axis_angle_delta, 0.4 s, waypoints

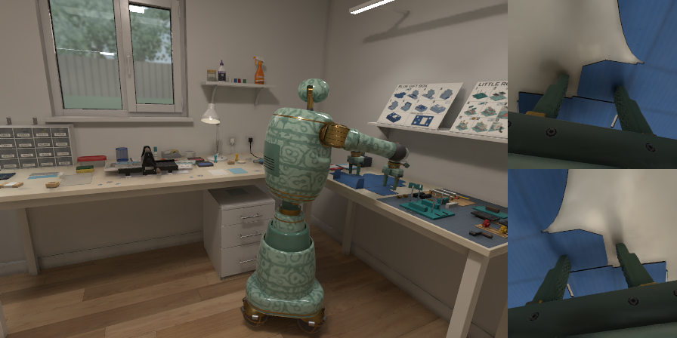R 593 -154 14, 1 5 -100, -3 -100 -5, 61. L 601 146 14, 0 -5 -100, -2 -100 5, 60. Base. Camera -795 -1231 501, 40 88 -26, 91 -40 4

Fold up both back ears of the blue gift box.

right position: 0.4 1.5 -0.2; rotation: 0.99 0.15 0.03 0.8; gripper: 6.0
left position: 0.4 -1.3 -0.3; rotation: -0.99 0.12 -0.10 0.7; gripper: 6.0
base: 0.0 0.1 0.0
